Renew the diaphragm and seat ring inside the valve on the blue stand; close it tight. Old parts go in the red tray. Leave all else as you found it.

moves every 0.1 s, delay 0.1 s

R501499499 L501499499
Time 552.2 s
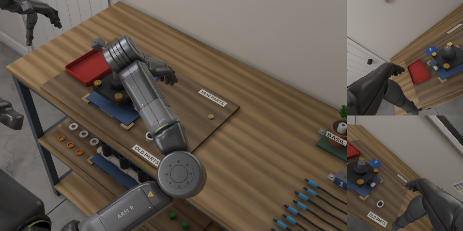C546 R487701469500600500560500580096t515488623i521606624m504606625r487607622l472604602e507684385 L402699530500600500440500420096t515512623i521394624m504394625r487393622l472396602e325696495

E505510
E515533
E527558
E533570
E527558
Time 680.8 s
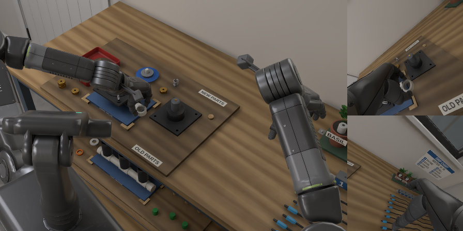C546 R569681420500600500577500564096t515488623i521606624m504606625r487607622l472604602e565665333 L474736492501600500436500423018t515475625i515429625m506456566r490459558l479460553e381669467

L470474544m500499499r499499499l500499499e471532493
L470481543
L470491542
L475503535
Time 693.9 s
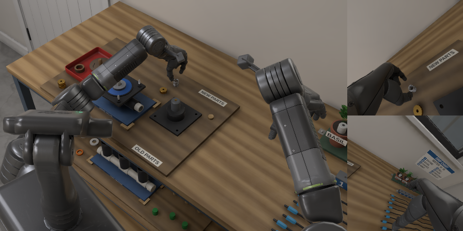C546 R569681420500600500577500564096t515488623i521606624m504606625r487607622l472604602e565665333 L505748539500600500435499424020t515478625i515429625m506457574r490460566l478461559e428724476

L499516498
L500507499
L500502499
hold
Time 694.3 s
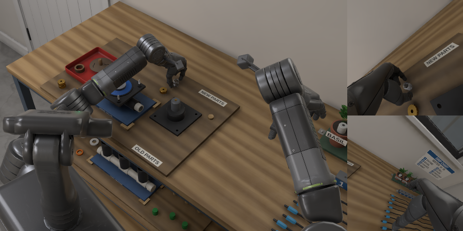C546 R569681420500600500577500564096t515488623i521606624m504606625r487607622l472604602e565665333 L504755538500600500435499424020t515478625i515429625m506457574r490460566l478461559e427727475

hold
Lt500494500i500503501
hold
L500498498t500494500i500504500
Lt500494500i500507500
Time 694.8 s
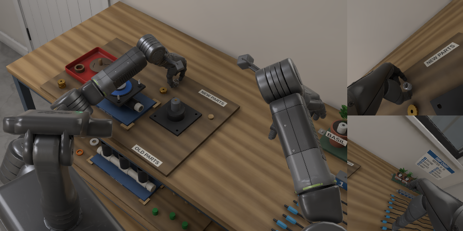C546 R569681420500600500577500564096t515488623i521606624m504606625r487607622l472604602e565665333 L504756539500600500435499424014t515473625i516431626m506457574r490460566l478461559e427727475

Lt500495500
Lt500495500i500506500
Lt500498499i500503499
Lt500494498i501507498m500500499r500500499
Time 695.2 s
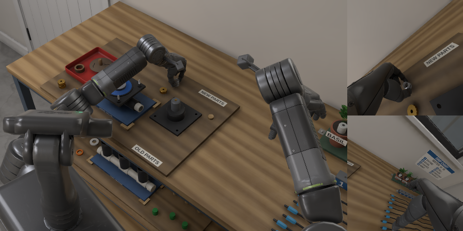C546 R569681420500600500577500564096t515488623i521606624m504606625r487607622l472604602e565665333 L504755538500600500435499424008t515469625i515436626m506457574r490460566l478461559e427727475

Lt500490497i501510497m500500497r500500497l501500497
hold
L500496499m500500497r500500497
L500491499m500500497r500500497l501500498
